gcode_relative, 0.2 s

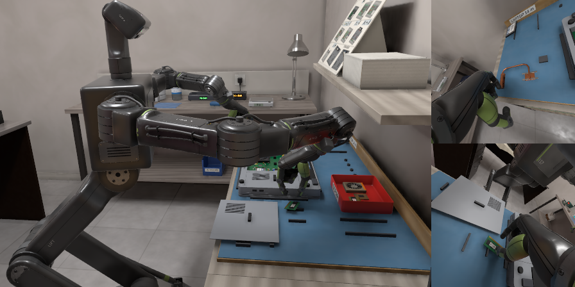R 479 -230 63, 0 0 -100, -90 44 1, 11, tips 15 28 125, 15 65 126, 7 44 75, -10 40 66, -21 39 60. L 427 344 82, -1 1 -100, -94 -34 1, 29, tips 16 -16 107, 16 -78 108, 6 -44 74, -10 -40 66, -21 -39 59. Base. Camera 205 -1072 485, 8 95 -31, 100 -9 -3

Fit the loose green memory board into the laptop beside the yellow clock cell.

T1 G91 G1 X0.5 Y0.1 Z-5.6 A0.0 B0.0 C0.5 S10.8
T2 G91 G1 X0.1 Y-0.4 Z-0.1 A0.0 B0.0 C0.0 S29.4
